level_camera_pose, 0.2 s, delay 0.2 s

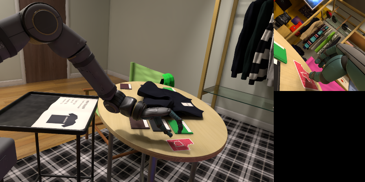R 146 307 557, 64 73 -23, 69 -68 -24, 22, tips 13 22 105, 17 57 105, 3 57 105. Camera 1145, 3 31 95, 100 -8 0
R537577389564573477569432476022t500500500i500500500m500500500

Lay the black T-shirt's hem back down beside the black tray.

R536575389564573477569432476024t500499500i500501500m500501500
